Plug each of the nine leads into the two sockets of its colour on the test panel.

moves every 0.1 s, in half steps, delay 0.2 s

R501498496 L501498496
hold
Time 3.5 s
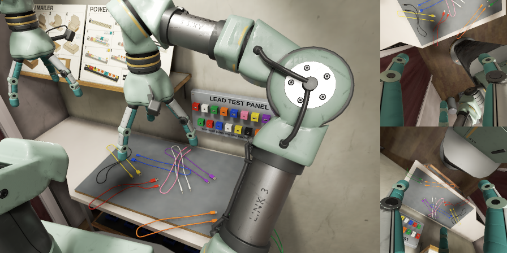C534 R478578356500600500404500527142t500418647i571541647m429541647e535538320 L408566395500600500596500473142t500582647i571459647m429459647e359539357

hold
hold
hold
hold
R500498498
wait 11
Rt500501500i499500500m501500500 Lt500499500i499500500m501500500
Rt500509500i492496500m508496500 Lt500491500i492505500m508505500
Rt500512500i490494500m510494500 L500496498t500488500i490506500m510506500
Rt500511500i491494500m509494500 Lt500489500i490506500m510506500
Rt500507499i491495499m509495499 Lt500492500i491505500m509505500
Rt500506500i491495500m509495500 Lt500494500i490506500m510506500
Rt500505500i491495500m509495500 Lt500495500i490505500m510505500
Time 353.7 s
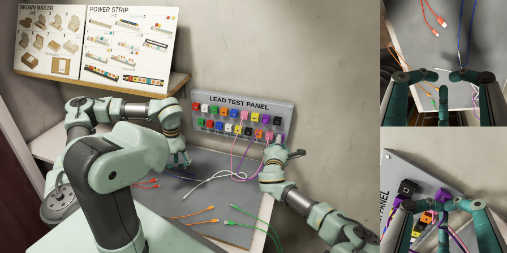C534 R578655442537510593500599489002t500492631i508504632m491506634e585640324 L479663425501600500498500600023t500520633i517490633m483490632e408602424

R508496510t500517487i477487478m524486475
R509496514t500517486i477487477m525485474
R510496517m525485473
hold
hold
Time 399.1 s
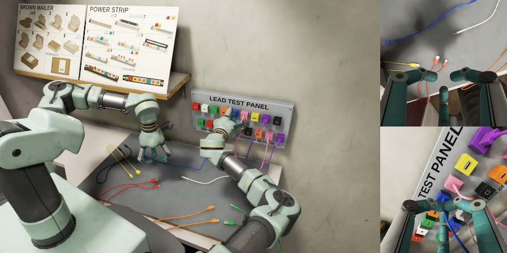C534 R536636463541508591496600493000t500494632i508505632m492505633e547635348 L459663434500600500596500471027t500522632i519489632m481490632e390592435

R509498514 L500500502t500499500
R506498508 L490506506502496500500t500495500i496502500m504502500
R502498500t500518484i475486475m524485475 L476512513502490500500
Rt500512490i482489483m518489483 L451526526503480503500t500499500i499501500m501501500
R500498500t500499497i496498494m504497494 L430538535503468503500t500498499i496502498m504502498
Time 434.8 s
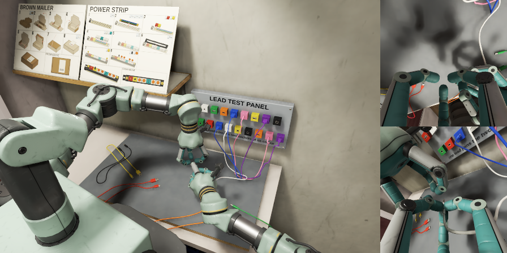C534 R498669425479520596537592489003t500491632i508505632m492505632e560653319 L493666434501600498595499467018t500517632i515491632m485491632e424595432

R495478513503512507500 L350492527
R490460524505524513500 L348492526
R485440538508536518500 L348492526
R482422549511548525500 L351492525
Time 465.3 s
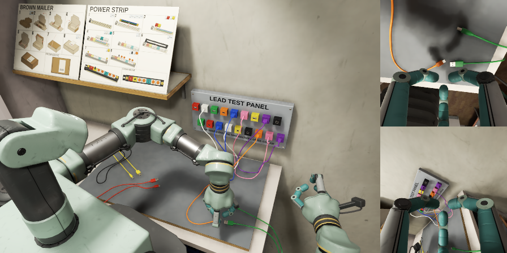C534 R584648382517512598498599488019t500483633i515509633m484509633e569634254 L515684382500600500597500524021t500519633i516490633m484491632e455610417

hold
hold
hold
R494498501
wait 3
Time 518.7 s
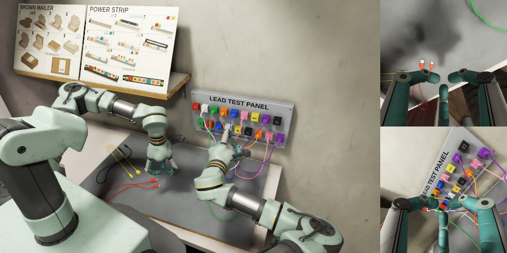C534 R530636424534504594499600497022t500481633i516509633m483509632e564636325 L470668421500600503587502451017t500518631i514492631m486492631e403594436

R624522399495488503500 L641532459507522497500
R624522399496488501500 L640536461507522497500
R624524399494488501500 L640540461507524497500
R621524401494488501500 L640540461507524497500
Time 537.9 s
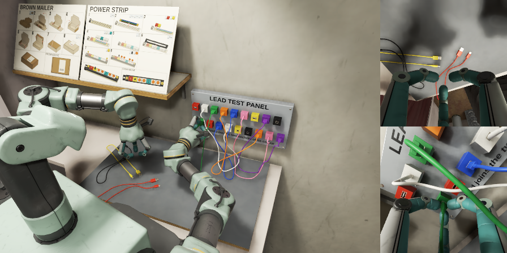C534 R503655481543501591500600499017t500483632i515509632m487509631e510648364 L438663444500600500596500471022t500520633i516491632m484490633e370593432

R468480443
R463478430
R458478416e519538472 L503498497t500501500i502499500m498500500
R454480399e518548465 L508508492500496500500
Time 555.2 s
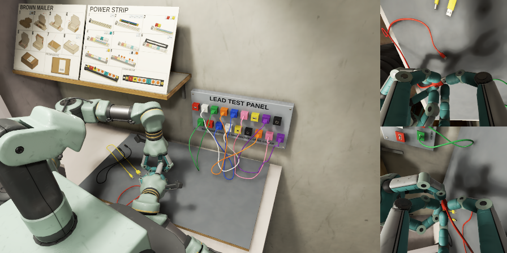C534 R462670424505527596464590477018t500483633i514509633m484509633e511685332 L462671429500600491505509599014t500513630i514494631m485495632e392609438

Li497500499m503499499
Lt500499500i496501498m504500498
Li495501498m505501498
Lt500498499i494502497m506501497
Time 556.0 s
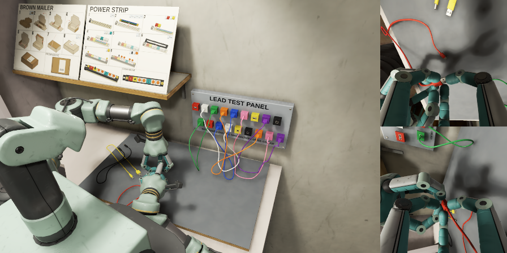C534 R462670424505527596464590477017t500484633i514508633m486508633e511685332 L462671429500600491505509599014t500513631i515493632m485494631e392609438

R499502496521500482500 Lt500499500i496501498m504501498
R499504496528500476500 Lt500499499i495501497m505501497
R497506495533500473500 Lt500498499i494502497m506502497
R497506495535500473500 Lt500499500i496501498m504500498
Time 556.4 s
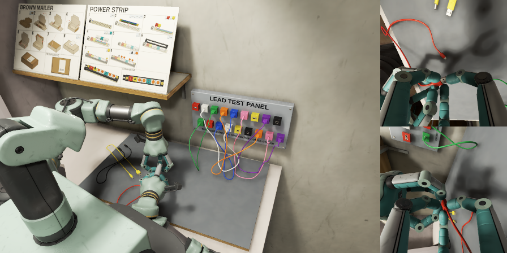C534 R462670424506520598470594483015t500484633i513508633m487508633e513685332 L462671429500600491505509599014t500513631i515493632m486494632e392609438

R497506495533500473500
R497504493528498478500 Li495501498m505501498
R497502495522498483500 Li495501497
hold
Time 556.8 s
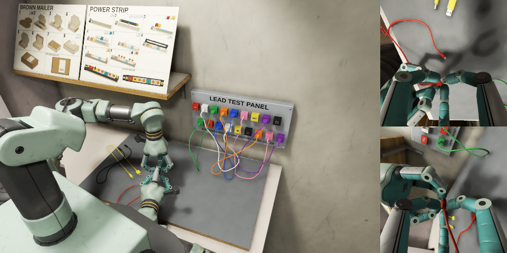C534 R462671424508500600485599501015t500484633i513508633m487508633e516685330 L462671429500600491505509599014t500513631i515493632m486493632e392609438

R499500496508500494500 Lm505501497
hold
hold
hold
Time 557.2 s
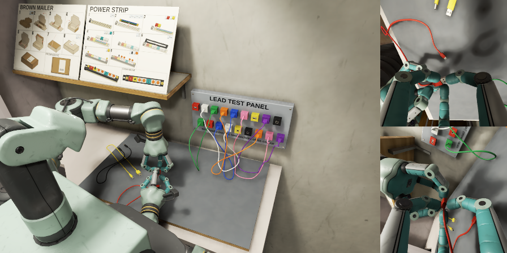C534 R461671423507492599490599508015t500484633i513508633m487508633e517684330 L462671429500600491505509599014t500513631i515493632m486494632e392609438

R500496498t500502500i498499500m502499500
Rt500505500i495497500m504497500
Rt500505500m504497500
R500496498t500505500i500500499m505497500
Rt500501499i497498498m502499499
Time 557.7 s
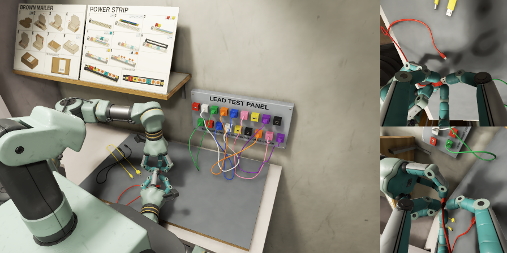C534 R461671423507492599491599509010t500488633i511507634m489506633e517684330 L462671429500600491505509599014t500513631i515494632m486494632e392609438

Rt500506496i490494493m509495493
Rt500509493i485491490m513492489
hold
Li494500497
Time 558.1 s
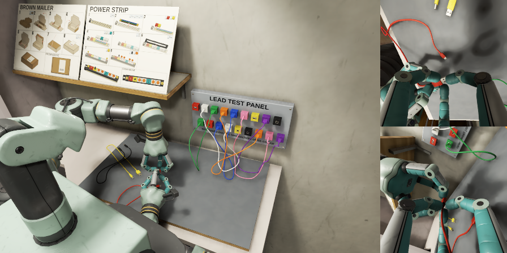C534 R461671423507492599491599509009t500489633i511506633m489506634e517684330 L462671429500600491505509599014t500513631i515494632m486494632e392609438

Lt500499500i493501497m505502497
Lt500499499i492501496m506502496
Lm507503496
hold
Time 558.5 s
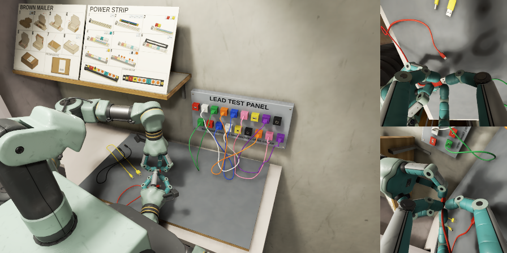C534 R461671423507492599491599508007t500490632i511506634m489506634e517684330 L462671429500600491505509599013t500512630i515494632m486494631e392608438

Lt500499500m507502496
Li491501495
R500494500
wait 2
Rt500509493i484491487m515491487 Li494501497m505501498
Rt500511493i482491486m517491486 Lt500499500i498500499m501500499
Rt500511492i481490485m518490485 Lt500501500i501499500m499499500
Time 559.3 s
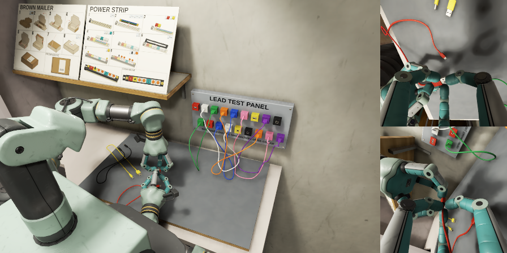C534 R461671423507492599491599508007t500490632i511506634m489506634e517684330 L462671429500600491505509599013t500512629i515494632m486494631e392608438

Lt500503500i502499500m498499500
Lt500505500i504498500m496498500
Rt500509493i483492487m514490487 Lt500505501
Rt500508494i485493489m513491489
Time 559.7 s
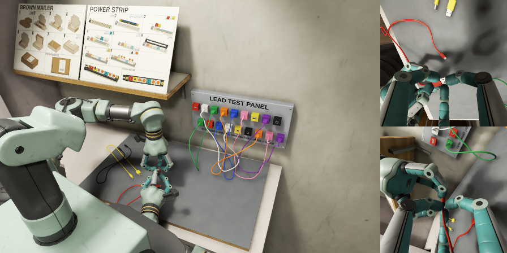C534 R461671423507492599491599508007t500490632i511505634m490507634e517684330 L462671429500600491505509599014t500512629i516493632m486493631e392608438

hold
R501498496 L500496498t500502501i500499500m499499500
L500492502t500503502i500498500m499498501
L498484508t500503502
L494476517t500502502
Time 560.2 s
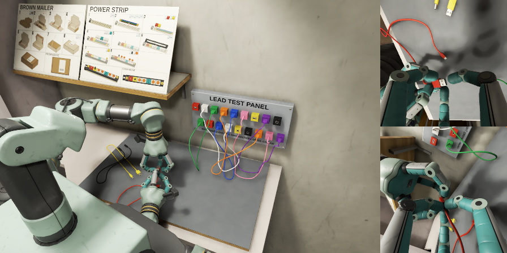C534 R461671424507492599491599509006t500491632i511504634m491507634e517684330 L462671429500600491505509599023t500518629i519492632m482491631e392609438

L480470524t500502502i500499501m500499501
L454470530t500501501
R500496498 L424472534502500500500
R505488503500502502500 L400476541504500501500
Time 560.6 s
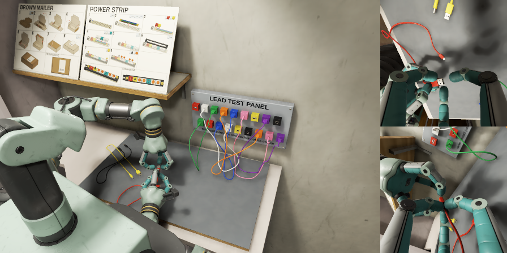C534 R461671423507492599491599509006t500491632i511504634m491507634e517684330 L461668431500600491505509599027t500521632i519490632m481490632e391607438

R512476511500506502500e498490516 L386478548506500501500
R521458523497512503500e494486527 L378482556510500500500
R533440534497516505500 L382486559512500501500
R543424547494522507500 L400490551512500501500
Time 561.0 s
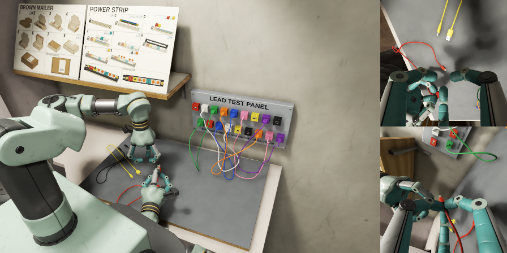C534 R462670424508492599491599508006t500491632i511504634m491507634e517684330 L447665438500600493505507600027t500521632i519489633m481489633e378604435

R549412554494524507500 L428492537510500500500
R552404559494526507500 L459494519
R556404560494526507500
R556406560496526509500
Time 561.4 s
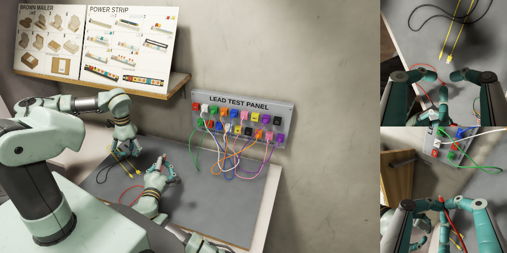C534 R468660431519495598489599507006t500491632i511504634m491507634e514681337 L430663447500600499505501600027t500521632i519489633m481489633e362603431

R555412562496526509500
R552422567496522507500
R552438576497518505500
R550456584
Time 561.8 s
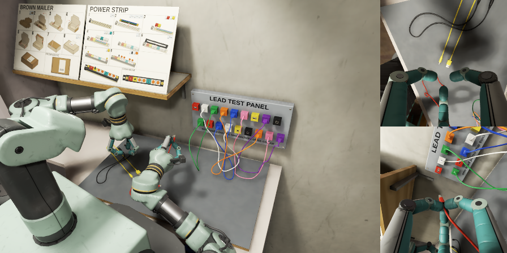C534 R477645441533499595485599506006t500491632i511504634m491507634e508675346 L428663448500600500505500600027t500521632i519489633m481489633e360603430

R549472589500506502500
R549484591t500508495i484493488
R544490586t500509494i483492486m515490487e517434541
R538492575t500511492i481491484m516489485
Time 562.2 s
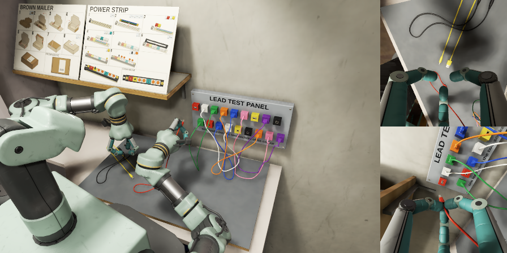C534 R485638455540501592484598506006t500491632i511504634m491507634e507666355 L428663448500600500505500600027t500521632i519489633m481489633e360603430

R530494556
R522494538t500510493
R513496522t500507496i486493489m512491490
hold
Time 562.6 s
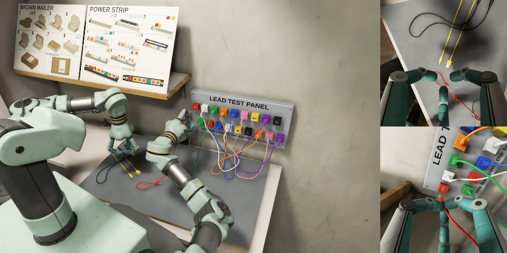C534 R492637468540501591483598506006t500491632i511504634m491507634e509657360 L428663448500600500505500600027t500521632i519489633m481489633e360603430

Rt500507495
hold
hold
hold
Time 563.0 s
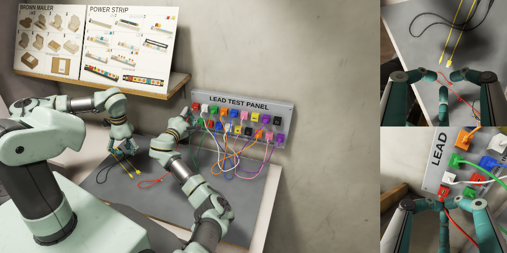C534 R493637471540501592483598506006t500491632i511504634m491507634e509654362 L428663448500600500505500600027t500521632i519489633m481489633e360603430

hold
hold
hold
hold
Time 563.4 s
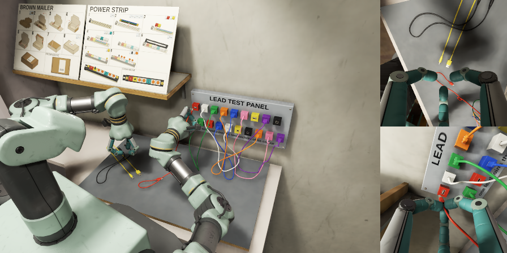C534 R493637471540501592483598506006t500491632i511504634m491507634e509654362 L428663448500600500505500600027t500521632i519489633m481489633e360603430

R502498499498500508500
R503496503498500518500
R506494508494500534500
R509494514491500547500
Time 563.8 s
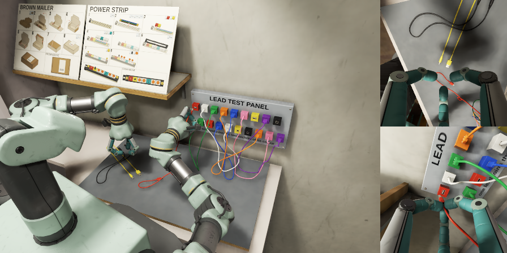C534 R493637471540502592483598506006t500491632i511504634m491507634e509654362 L428663448500600500505500600027t500521632i519489633m481489633e360603430

R510492517487500555500
R510492519487500557500
R509494516489500549500
R506494512493500539500e492472515
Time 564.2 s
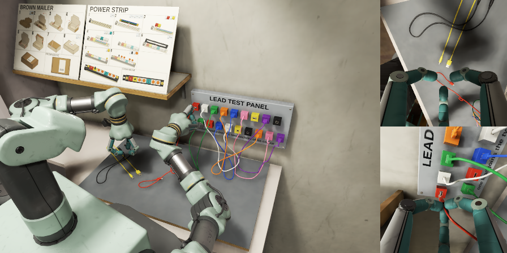C534 R494637473539512591466594502006t500491632i511504634m491507634e506653363 L428663448500600500505500600027t500521632i519489633m481489633e360603430

R505496505e502478509
hold
R503496497499500504500
hold
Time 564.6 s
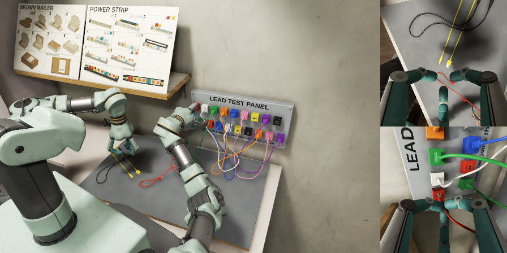C534 R495637476534528590441581497006t500491632i511504634m491507634e504649365 L428663448500600500505500600027t500521632i519489633m481489633e360603430

hold
hold
R500496498
R502496500
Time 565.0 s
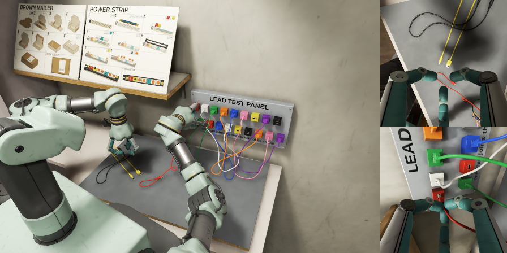C534 R496637476533529590440580497006t500491632i511504634m491507634e505649365 L428663448500600500505500600027t500521632i519489633m481489633e360603430

R503496503
R505496505
R504498507
R506498508
R506496508
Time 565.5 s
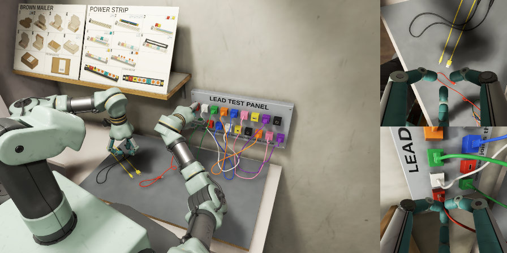C534 R496637477533529590440580497006t500491632i511504634m491507634e505648366 L428663448500600500505500600027t500521632i519489633m481489633e360603430

R507496506
Rt500507497i484492487m514490487
Rt500509495i484491486m515489486
Ri482490484m517488484
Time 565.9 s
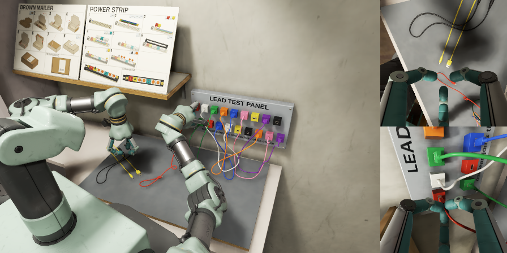C534 R496637478533529590440580496005t500492630i510505634m490507634e505647366 L428663448500600500505500600027t500521632i519489633m481489633e360603430

Rt500509494
hold
hold
R507496504t500514490i477486476m523485476
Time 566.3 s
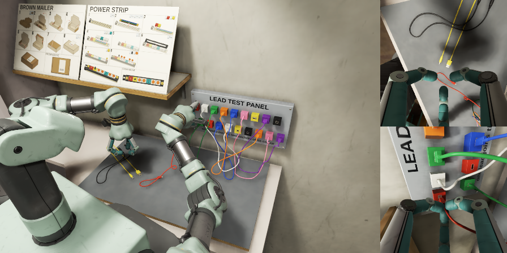C534 R496637479533529590440580496005t500492630i509506634m490508634e505646366 L428663448500600500505500600027t500521632i519489633m481489633e360603430

R509496506t500515489i475485473m524484473
R512496511m525484473
R515498516t500515489
R517498516i476483473
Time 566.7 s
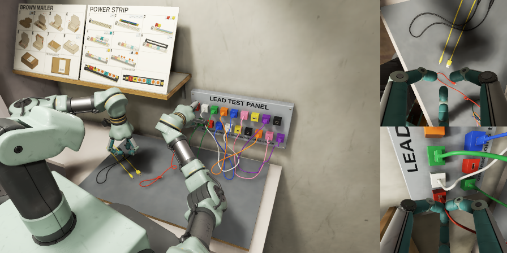C534 R496637479533529590440580496005t500493629i509507634m490508634e505646367 L428663448500600500505500600027t500521632i519489633m481489633e360603430

R518500519
hold
hold
R519500515
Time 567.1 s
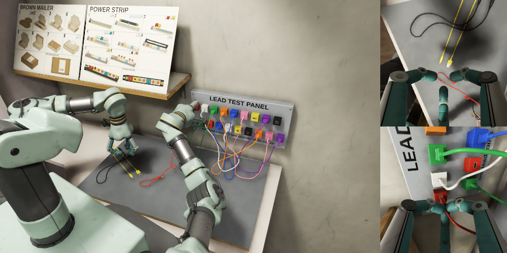C534 R496636480532529590440580496005t500494627i507510634m491509633e505645367 L428663447500600500505500600027t500521632i519489633m481489633e361603430

R519500515
Rt500513493
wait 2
R522500513
R524500514
R526500512
R528500513
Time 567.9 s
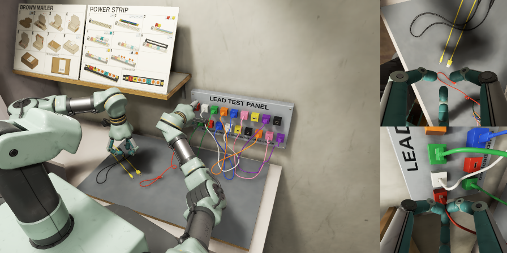C534 R496636480532529590440580496005t500494627i507510633m491509633e505644367 L428663448500600500505500600027t500521632i519489633m481489633e361603430

R529500515
R529500517
hold
hold
hold
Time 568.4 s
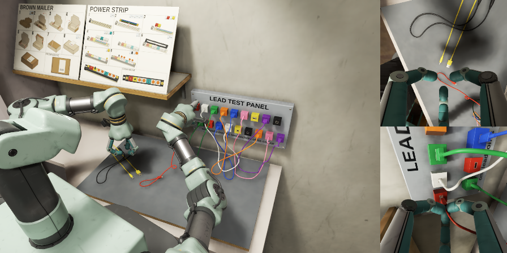C534 R496636480531529591440579496005t500495627i507511633m491510633e505644367 L428663448500600500505500600027t500521632i519489633m481489633e361603430

R526502512
R522502509
R516502502
R510502494
R506502491
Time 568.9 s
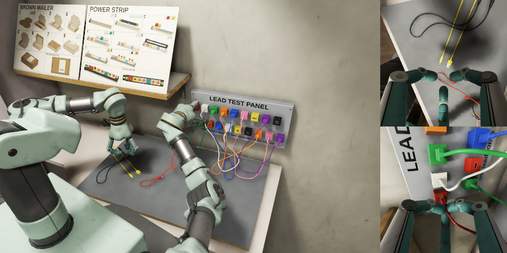C534 R496636480531529591440580496005t500495627i507511633m491510633e505644367 L428663448500600500505500600027t500521632i519489633m481489633e361603430

R505502489
R505502489
hold
hold
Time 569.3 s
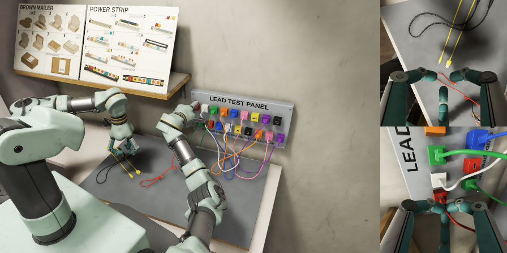C534 R496636480532528590440580496004t500494628i506510634m491509633e505646367 L428663448500600500505500600027t500521632i519489633m481489633e361603430

Rt500514490
hold
hold
R504500493500502492500t500512493i481483478m521484478
R504502493502502482500t500509495i484485482m518486483
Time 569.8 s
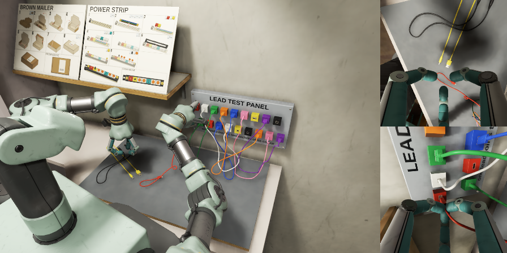C534 R496637479532528590440580497004t500494629i506510634m491509634e505646367 L428663448500600500505500600027t500521632i519489633m481489633e360603430

R504502493505502470500t500507496i486486485m516488485
R503502495507504461500t500506497i488488487m514489487
R505500497508504457500t500505497i489489488m513491489
R505500497509504453500t500505498i490490489m512492490
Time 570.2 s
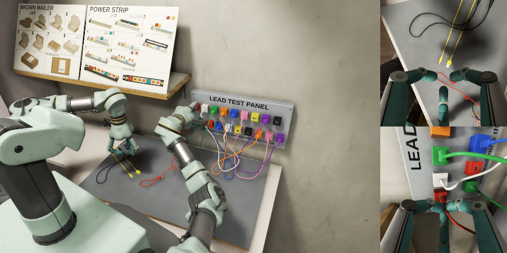C534 R496637479535523591448585498004t500493630i507509635m490507634e505647366 L428663448500600500505500600027t500521632i519489633m481489633e360603430

R505500497509502453500t500505498i491490490m512493491
R505498497506502454500t500505498m511493492
R507498497507502461500i492491491m511494492
R505496497505502468500t500505497
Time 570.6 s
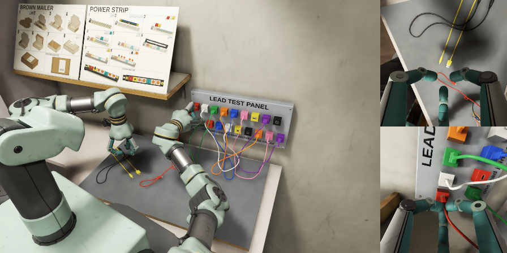C534 R496637479541509591471596503005t500492631i507509635m490505634e506648366 L428663448500600500505500600027t500521632i519489633m481489633e360603430

hold
Ri493491492m510495493
Rt500505497
hold
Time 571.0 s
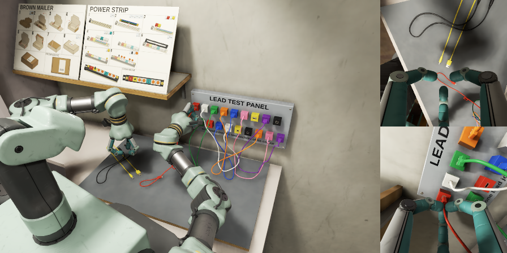C534 R496637479542501591486599506005t500491632i506509634m490505633e507648365 L428663448500600500505500600027t500521632i519489633m481489633e360603430

hold
Rt500504498i494493494m509496494
Rt500501499i498495496m505498496
Rt500497500i503498498m501501498
Rt500496501i504499499m499502499
Rt500496501i505499499
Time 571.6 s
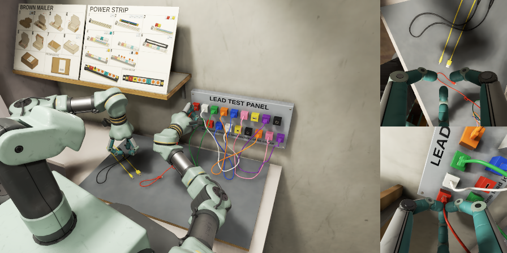C534 R496637479542500591487599506005t500491632i506509634m490505633e507648365 L428663448500600500505500600027t500521632i519489633m481489633e360603430

R503496497t500497501i504498500
Rt500504500i502498500m504498500
Rt500505500m500500501
Rt500505500
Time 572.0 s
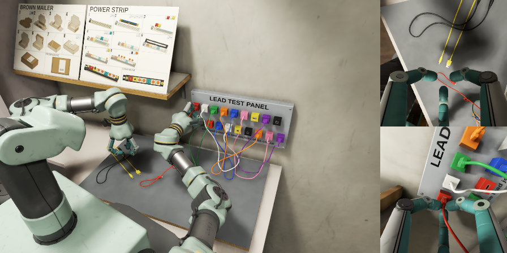C534 R497636479542500591487599506010t500487633i511508632m489506632e507648365 L428663448500600500505500600027t500521632i519489633m481489633e360603430

Rt500502498i497497498m503498498
Rt500506495i491493493m510494493
Rt500509493i488491490m513492490
Ri488491490
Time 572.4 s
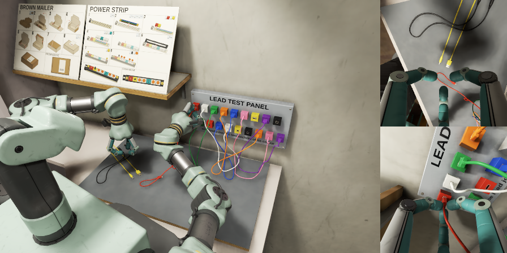C534 R497636479542500591487599506008t500490633i512509633m490506633e507648365 L428663448500600500505500600027t500521632i519489633m481489633e360603430

Rt500511492i489490490m514492489
Rt500512491i489489490m515492488
Rt500512491m515492488
Rt500513491i490490491m515491488
